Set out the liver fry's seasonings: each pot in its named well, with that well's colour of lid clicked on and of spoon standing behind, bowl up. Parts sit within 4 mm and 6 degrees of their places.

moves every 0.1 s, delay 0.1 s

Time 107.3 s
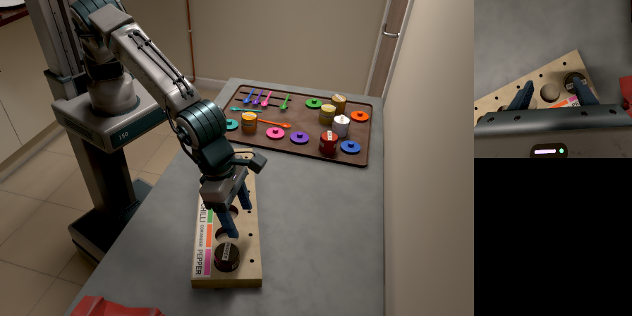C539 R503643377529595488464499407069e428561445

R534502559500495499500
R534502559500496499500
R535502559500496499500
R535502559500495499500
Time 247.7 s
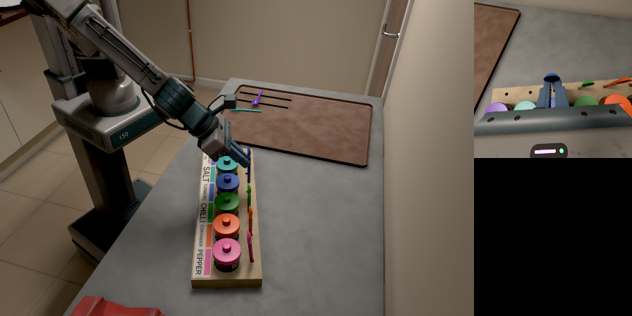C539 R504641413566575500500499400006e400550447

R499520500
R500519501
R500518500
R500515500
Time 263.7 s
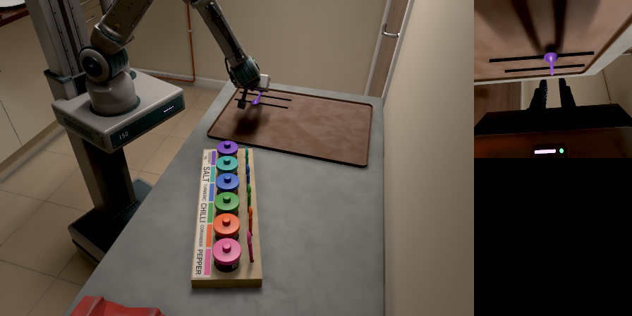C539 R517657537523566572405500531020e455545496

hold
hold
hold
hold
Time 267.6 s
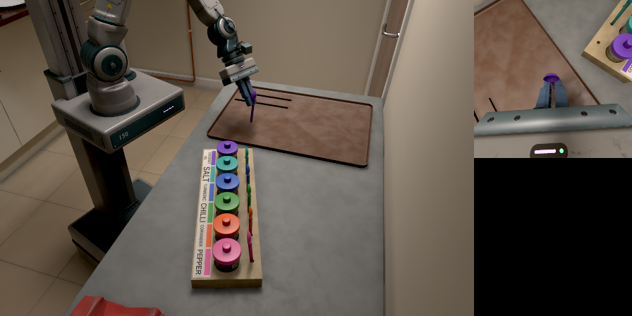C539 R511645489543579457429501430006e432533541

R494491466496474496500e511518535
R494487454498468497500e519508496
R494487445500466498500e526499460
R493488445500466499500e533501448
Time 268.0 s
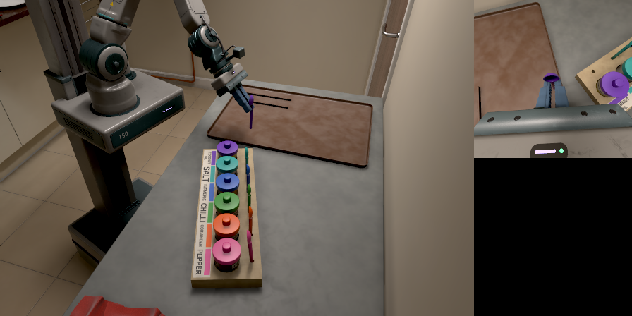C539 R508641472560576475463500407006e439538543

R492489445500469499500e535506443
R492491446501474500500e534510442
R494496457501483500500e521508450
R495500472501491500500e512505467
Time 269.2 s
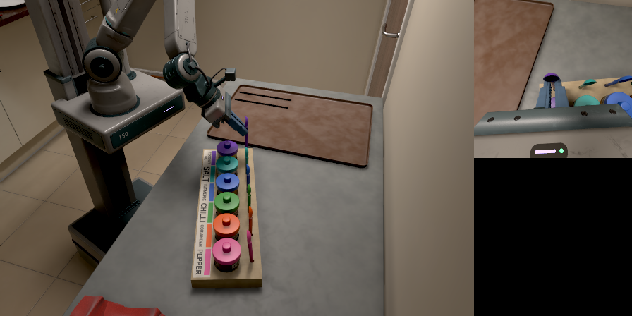C539 R504643448565576501501501400006e456544516

R500518499
R500517500
R499515500
R499513500e511510497
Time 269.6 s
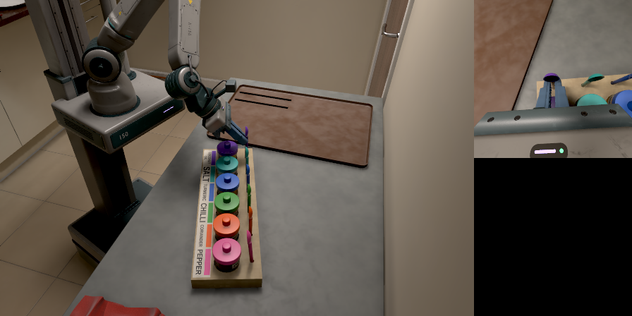C539 R504650448566576501501500400006e460547513

R499509500e508508498
R499505500e505505499
R499502500
hold
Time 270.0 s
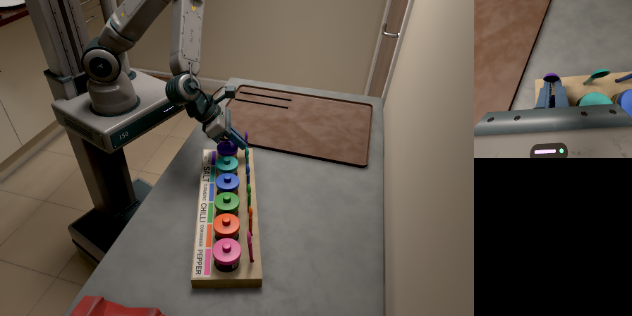C539 R504653448566575501501501400006e463550513

hold
hold
hold
R500500500501500500514
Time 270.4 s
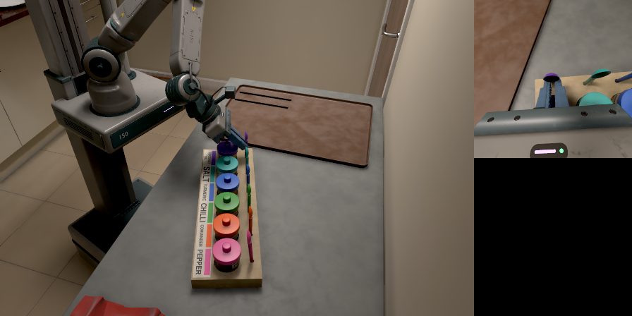C539 R504653448566575501501500400006e463550513

hold
hold
hold
R499498500
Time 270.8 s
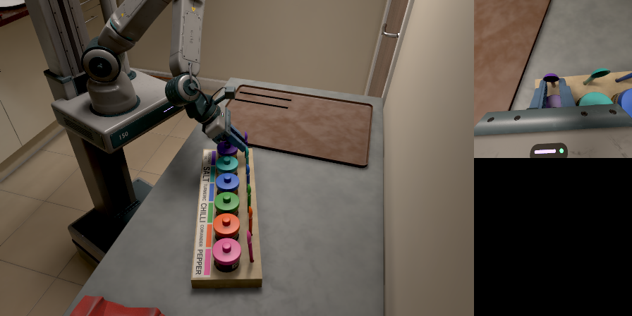C539 R504653448566575502501501400020e463550513

R493492500
R484482500
R472466500499500500500e467473506
R462453499499500500540e452464508
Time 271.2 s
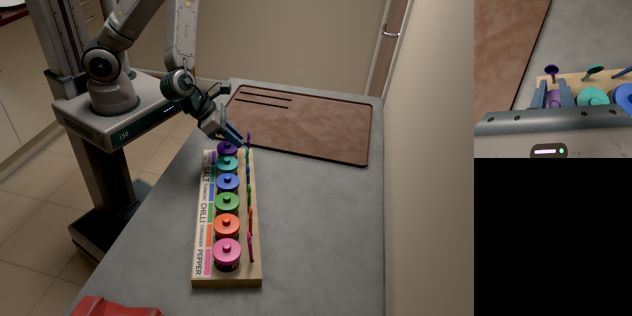C539 R498646448566575501501501400020e456543514

R457447499500500500540e440460509
R458450499500500500540e436464508
R466466499500500500540
R477482500500500501538
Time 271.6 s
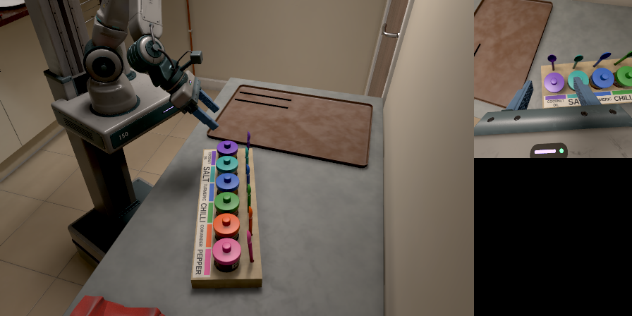C539 R481627448566575500501500400100e432530517

R489494500
hold
hold
hold
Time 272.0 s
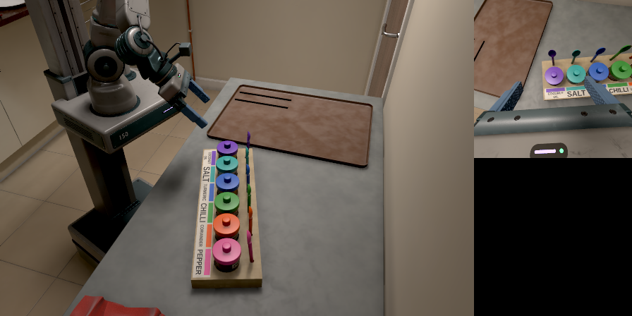C539 R479625448565576501501500400110e429528517

R502498492500500500460
R504496482500500500460e517506491
R508500465500500500460e538517480
R511507451500500500460e549526466
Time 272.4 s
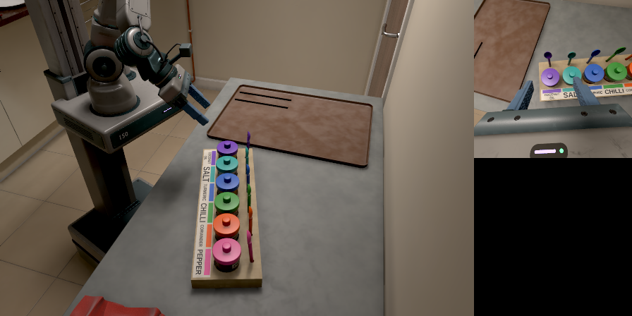C539 R480624441565576501501500400058e436531514

R513512440500500500470e550532453
R514513435e542535447
R514514434e534537445
R514515434e526539445
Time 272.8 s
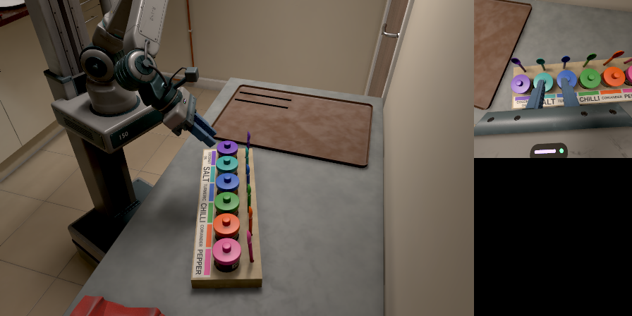C539 R486630416565576501501501400028e454545493

R514515433e519540445
R514515433e512541445
R515515434499500499500e505542446
R515515434e499544446
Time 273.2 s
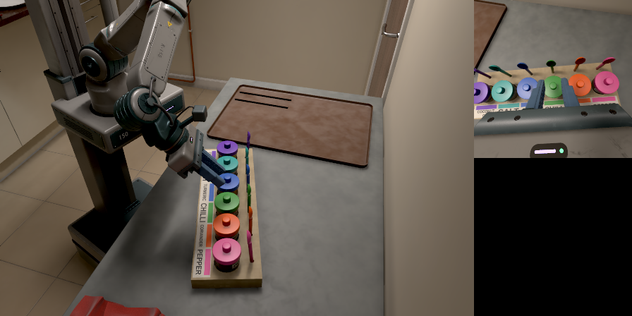C539 R490635392565576502501501400028e459558476

R515516436e494545447
R514517439e489546450
R511515454
R507512471
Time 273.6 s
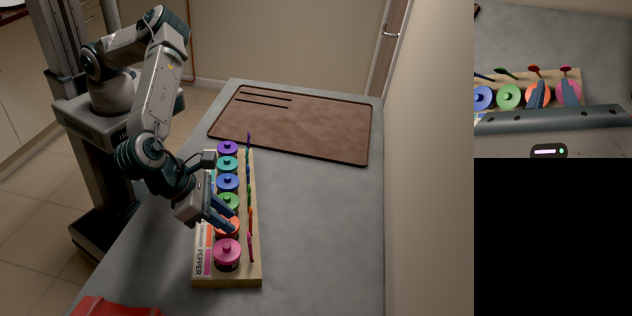C539 R496643365565576502502501400028e455580450

R505506487
hold
hold
R500499500
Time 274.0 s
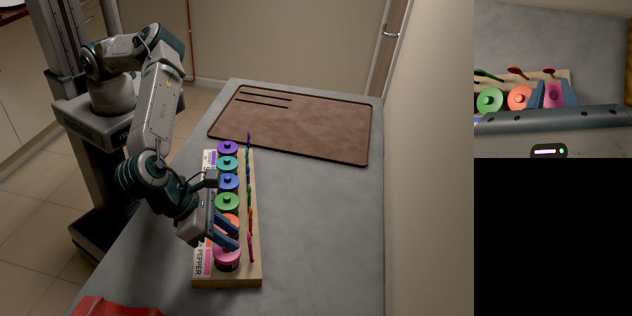C539 R497645362566575501501500400028e454583447

R501500500
R505506500
R511513500
R515518500
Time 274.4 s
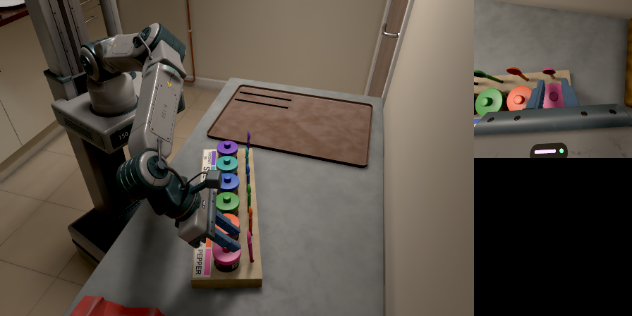C539 R499647362566575501501500400028e455585447

R516518500
R512513501
R508509501
R505504500
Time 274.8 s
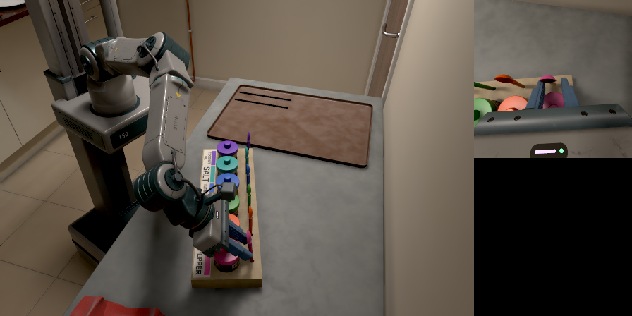C539 R504653362566575501501500400028e456589447

R503503500
hold
hold
R500499500500500500472
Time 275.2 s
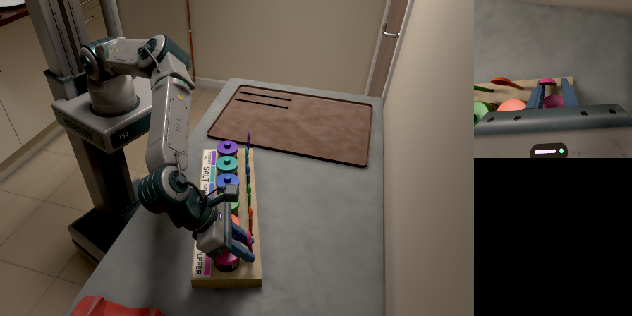C539 R505654362566575501501500400028e456590447

hold
hold
R499500500
hold
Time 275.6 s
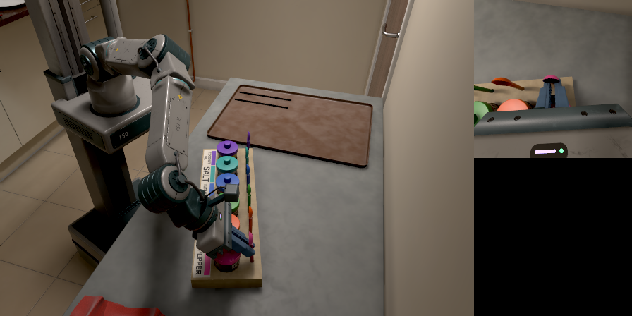C539 R505654362566575501501500400007e456590447

hold
hold
hold
R502499500500500505500
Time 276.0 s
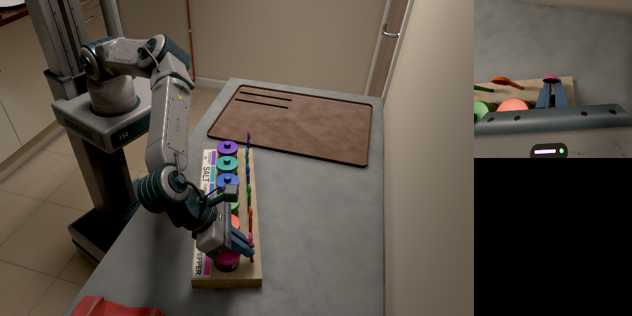C539 R505654362566575501501500400007e456590447

R503498500500500508500
R502498501500500507500
R501500500
R500501500
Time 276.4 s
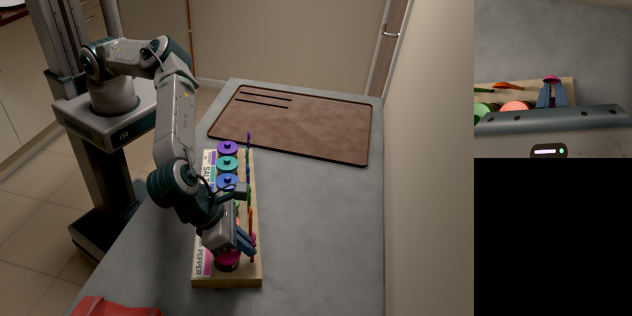C539 R506653362559580501501500400007e457591447

R500502500
hold
R500501500
hold
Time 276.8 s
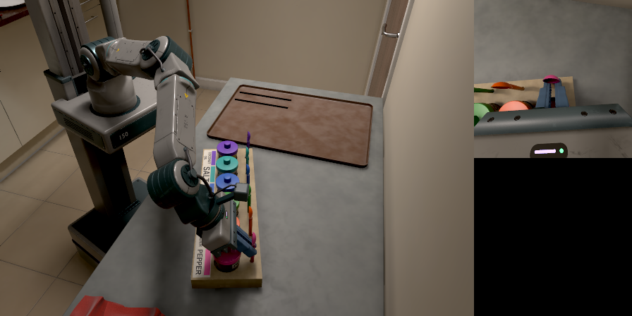C539 R505654362559580501501500400007e457591447

hold
hold
hold
R500500500
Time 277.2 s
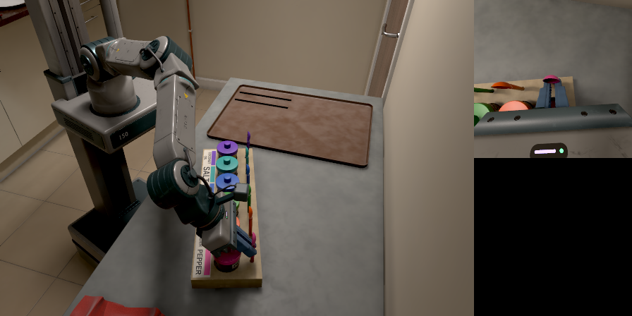C539 R505654362560580501501500400007e457591447

R500499500500500500514
hold
hold
hold
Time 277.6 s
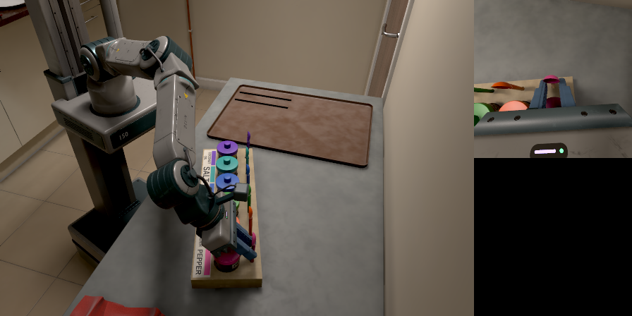C539 R505654362560580501501500400021e457591447

R499498500
R493491500
R486481500
R473465499
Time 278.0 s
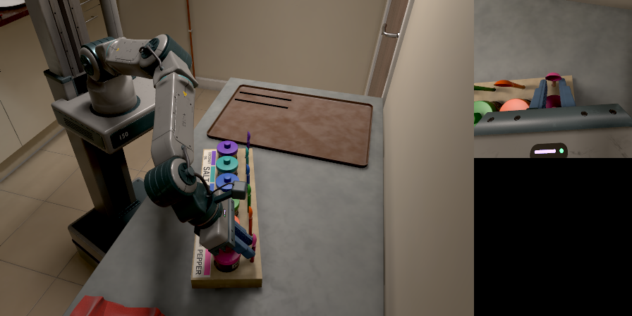C539 R503650362560580501501500400021e456588447

R462454499500500500540
R456447499500500500540
R457451500500500501540
R466466500500500501540
